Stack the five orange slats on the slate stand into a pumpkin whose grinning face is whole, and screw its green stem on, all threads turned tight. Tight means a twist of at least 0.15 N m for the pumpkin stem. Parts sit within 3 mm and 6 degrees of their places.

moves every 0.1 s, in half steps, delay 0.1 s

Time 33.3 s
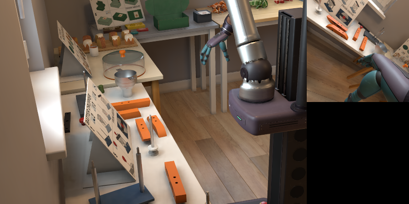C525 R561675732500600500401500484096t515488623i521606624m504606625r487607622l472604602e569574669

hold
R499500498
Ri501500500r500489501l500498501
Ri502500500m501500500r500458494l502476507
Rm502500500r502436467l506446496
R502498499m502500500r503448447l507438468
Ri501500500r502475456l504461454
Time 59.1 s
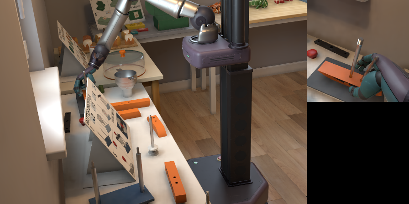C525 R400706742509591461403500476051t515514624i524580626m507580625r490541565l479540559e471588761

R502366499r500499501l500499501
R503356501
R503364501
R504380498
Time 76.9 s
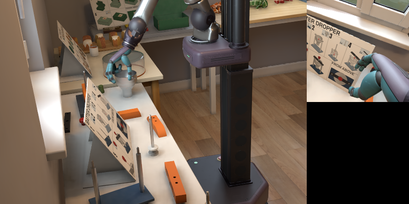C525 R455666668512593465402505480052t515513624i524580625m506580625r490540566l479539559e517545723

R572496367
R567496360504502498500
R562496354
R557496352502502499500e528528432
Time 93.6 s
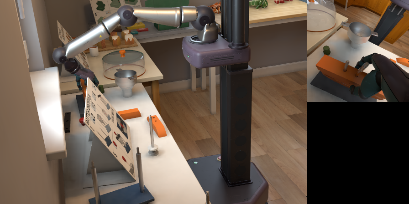C525 R402700737485595525596509525047t514516624i523578626m506578625r490543559l478540553e461614736

R502496504t501500500i501500500r500497504l501499504
R504490503l501499504
R503474501t500498500i500502500m500501500r500498503l500501503
R503454501r500500502l500500501
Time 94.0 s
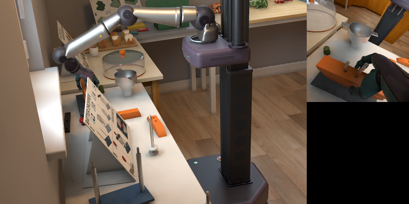C525 R402699737485595526596509525047t515515624i524578626m506578625r490540564l479539558e461613736

R503430501t500498500i500502500m500502500l500500501
R503406501r500501501
R503390501i500501500r500501501
R503390501
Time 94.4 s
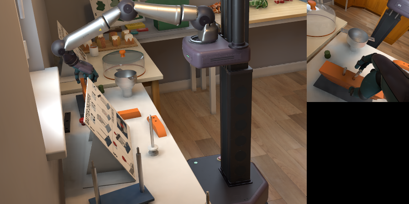C525 R402688737485595526596509525051t515514624i524580626m506580625r490540565l479539559e463606737

R504406503
R504430503
R501456502
R501478502
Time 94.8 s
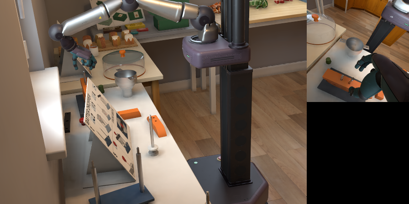C525 R402670737485596525596509525052t515514624i524580626m506580625r490540566l479539560e465597738

hold
hold
hold
R506498499498496501500
R512500497500492500500
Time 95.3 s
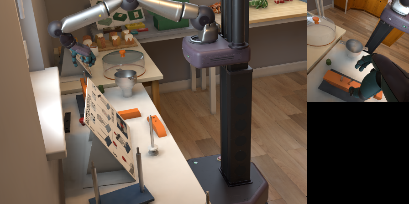C525 R402669737485595525596509525052t515514624i524580626m506580625r490540566l479539560e465597738

R516498492500484500500e513470494
R520498491500474500500
R525498488500462500500
R529498486500450500500
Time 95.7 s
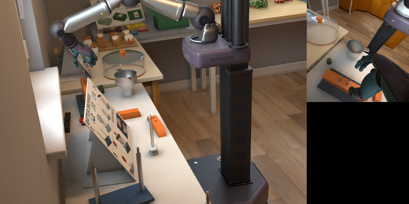C525 R404669736483596524594509533052t515514624i524580626m506580625r490540566l479539560e467591738

R533498485500440500500
R534498484501432497500
R534498484501426497500
R533498485502424499500
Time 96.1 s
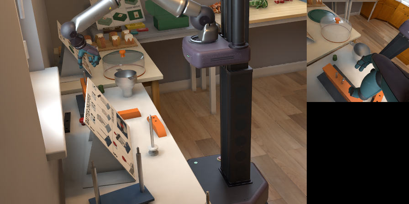C525 R409669732475596516574508567052t515514624i524580626m506580625r490540566l479539560e475577738

R533498485502424499500
R531498486502424499500
R531498486502424499500
R531498486502424499500
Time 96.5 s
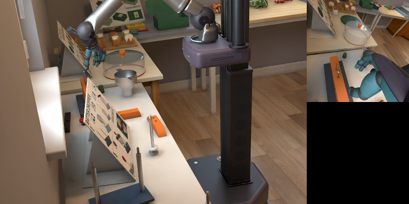C525 R414669729471596504535507593052t515514624i524580626m506580625r490540566l479539560e483566740

R531498486502424499500
R531498486500424500500
R531498486500424500500
R531498486500424500500
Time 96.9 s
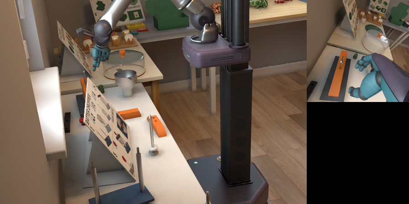C525 R419669726472596491489506599052t515513624i524580626m506580625r490540566l479539560e491558744

R530498484501424502500
R528498485501424502500
R528500485501424502500
R528498485500422500500
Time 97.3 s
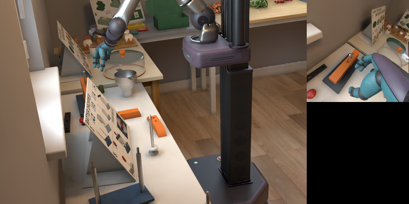C525 R424669723478596481450505586052t515513624i524580626m506580625r490540566l479539560e498553747

R530498484500422500500
R528498485501424502500
R528500485501424502500
R526500485501426502500
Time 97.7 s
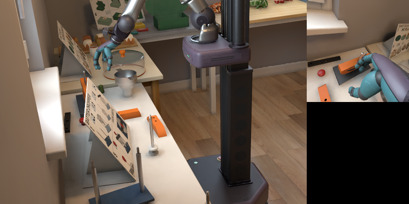C525 R429669719490596473413504549052t515513624i524580626m506580625r490540566l479539560e506549752

R526500485500430500500
R525498486498436501500
R521498488498446501500
R516498492498456501500
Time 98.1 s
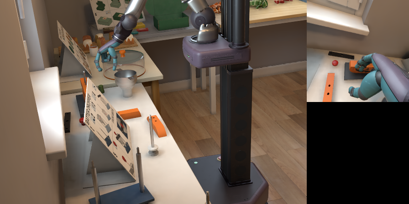C525 R434669716500596472401504513052t515513624i524580626m506580625r490540566l479539560e507549757

R511498495498468501500
R509498496498478501500
hold
hold
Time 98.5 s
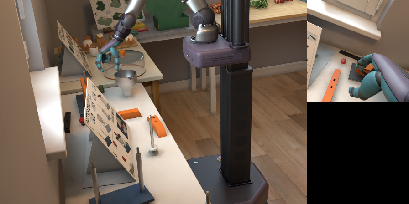C525 R436669715506596472401503490052t515513624i524580626m506580625r490540566l479539560e507550764

hold
R500498500
R500492500e501492493
R500478500e501480493
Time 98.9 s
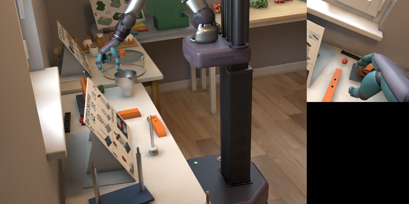C525 R436669715507596471401503489052t515513624i524580626m506580625r490540566l479539560e507551764

R503462501e500464496
R503448501e502450495
R503438501e509440487
R503440501e509442487
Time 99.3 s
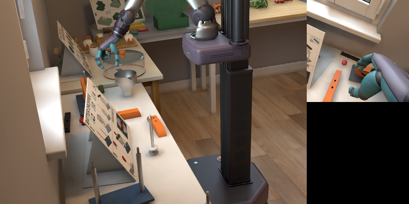C525 R436663715506596471401503489052t515513624i524580626m506580625r490540566l479539560e508545763

R501446502e504448494
R503452501e499452498
R501452502e499452498
R503454501e498454501
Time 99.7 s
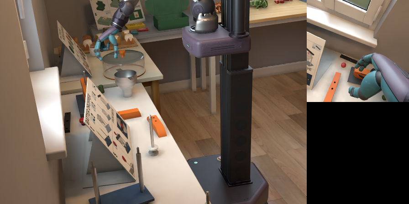C525 R436653715507596471401503489052t515513624i524580626m506580625r490540566l479539560e509535762

R503452501e498454501
R503452501e499452498
R503452501e497452499
R502452499e498452501
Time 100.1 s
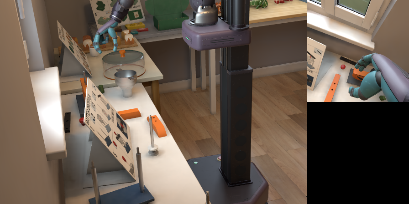C525 R436644715507596471401503489052t515513624i524580626m506580625r490540566l479539560e509525762

R503452501e496452502
R501458502e491456509
R501468502e487468515
Re490482511
